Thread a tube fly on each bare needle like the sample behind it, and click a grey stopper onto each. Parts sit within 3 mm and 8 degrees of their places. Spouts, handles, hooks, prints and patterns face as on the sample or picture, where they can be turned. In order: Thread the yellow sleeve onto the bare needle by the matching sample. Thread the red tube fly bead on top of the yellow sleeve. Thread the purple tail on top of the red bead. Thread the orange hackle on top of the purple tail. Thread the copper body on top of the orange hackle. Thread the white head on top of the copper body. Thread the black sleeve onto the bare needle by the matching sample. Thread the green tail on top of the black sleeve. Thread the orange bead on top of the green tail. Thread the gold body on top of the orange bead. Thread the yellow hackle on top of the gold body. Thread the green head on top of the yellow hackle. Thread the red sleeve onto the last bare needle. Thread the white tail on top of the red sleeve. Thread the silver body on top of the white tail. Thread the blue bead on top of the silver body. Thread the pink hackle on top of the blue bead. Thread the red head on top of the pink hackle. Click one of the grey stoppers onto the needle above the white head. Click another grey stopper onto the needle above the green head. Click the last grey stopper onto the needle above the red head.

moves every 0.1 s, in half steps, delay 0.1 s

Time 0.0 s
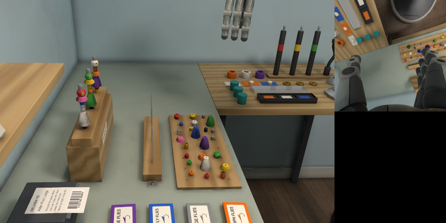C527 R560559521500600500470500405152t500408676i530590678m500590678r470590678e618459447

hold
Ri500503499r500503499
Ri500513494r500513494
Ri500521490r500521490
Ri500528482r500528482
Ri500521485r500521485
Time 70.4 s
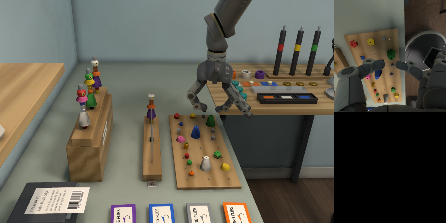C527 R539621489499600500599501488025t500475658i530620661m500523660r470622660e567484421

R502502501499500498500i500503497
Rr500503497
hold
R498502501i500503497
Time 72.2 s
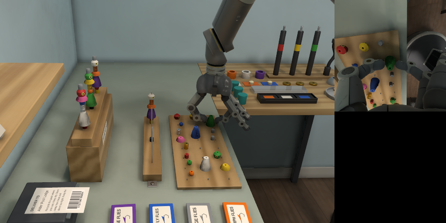C527 R539631489500600500599500488024t500475658i530625657m500523660r470616664e561490424

Rm500495500
Rt500504500m500495500
Rt500499500m500499500
Rt500499499i500498501m500498498r500503497
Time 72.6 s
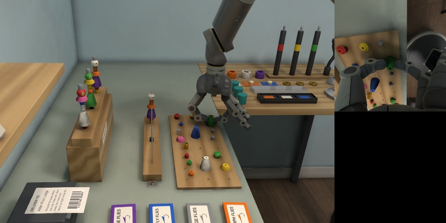C527 R539631489500600500599500488017t500478658i530625657m500519661r470620661e561490424

R502500499i500497503m500498498r500502499
R502494499t500501499i500497503m500497499r500501499
R500486500i500494505m500498500r500501499
R493474496t500502500i500497503r500499501
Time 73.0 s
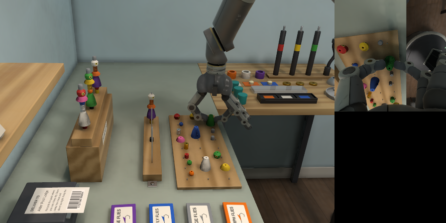C527 R540629489500600500599500488017t500478657i530621660m500518660r470620661e562489424

R480462489r500497502
R461452474
R445446462r500499500
R437446456r500498501
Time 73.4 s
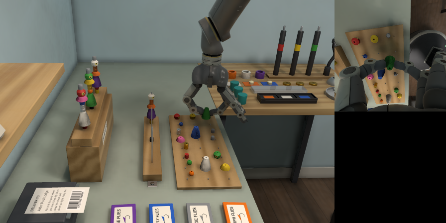C527 R530618482500600500599500488016t500478658i530618663m500518660r470617663e566486416

R433448455
R430452453
R428456452
R427458450
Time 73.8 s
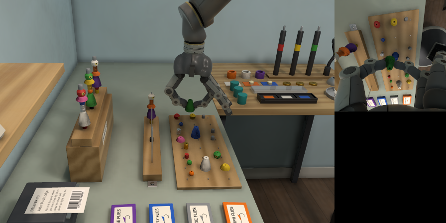C527 R514607472500600500599500488016t500478658i530618663m500518660r470616664e567485408

R428460452
R428462452
R428464452
R438472457
